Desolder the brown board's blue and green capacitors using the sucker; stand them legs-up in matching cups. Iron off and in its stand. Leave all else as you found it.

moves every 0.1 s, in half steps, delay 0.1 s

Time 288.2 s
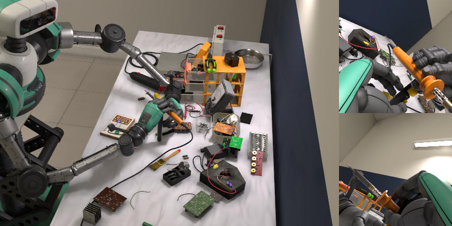C537 R506758605558534574521406527013t520536623i522566627m504563626r487561621l473558610e401778526 L505772602439509422421502562018t515470625i524436626m506437625r490460564l479460558e451730688

hold
Rt500519492i499486496r499500500
Lt501498500
R500504500
R501510502r500499500
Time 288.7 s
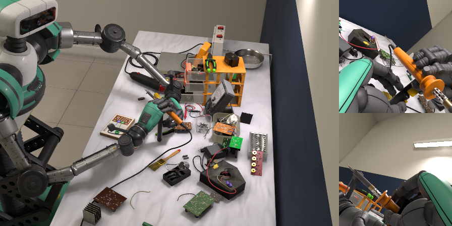C537 R506757605558534574521406527013t520537623i521566627m504563626r487561621l473558610e401778526 L505772602439509422421502562017t515469624i524437626m506437625r490460563l478460557e451730688

R503516501
R503522501
R504526500
R505530502t499514494i500481495m500493498r501498499
R505526502
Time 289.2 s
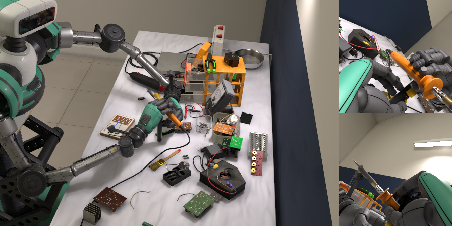C537 R506759605558534574521406527011t522542622i520570627m504565626r487561621l473558610e400778527 L505772602439510422421502562017t515469625i524437626m506437625r490460563l478460557e451730688

Rt495511495i500477493m500491496
hold
hold
hold
hold
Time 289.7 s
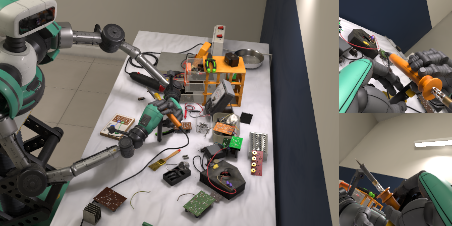C537 R506760605558534574521406527010t523543622i521571627m504565626r488561621l473558610e400778528 L505772602439509422421502562017t515469625i524436626m506437625r490460563l478460557e451730688

Lt500499500i500501500
Lt500499500
Lt500501500i500499500m500499500
Lt500502500i500498500m500498500
Lt500503500i500498500m500497500
Lt500503500i500497500m500497500
Lt500505500i500495500m500496500r500500501l500500501
L503502501i500497500r500500502
Ll500500501
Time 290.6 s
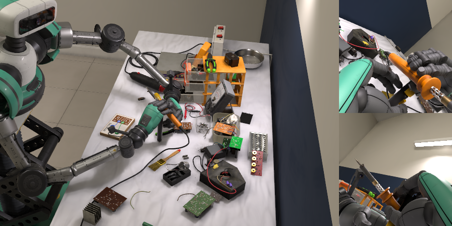C537 R506760605558534574521406527010t522543622i521571627m504565626r488561621l473558610e400778528 L505772602439509422422503562027t515474625i524431626m506432625r490460564l478460558e451730688

Lm500499500l501500501
Lr500500501
hold
Ll500500501
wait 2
L503502496
L502502495t500496499i500505499m500502500
L501502493t500494499i500507499m500505500
L501500493t500495500i500506500
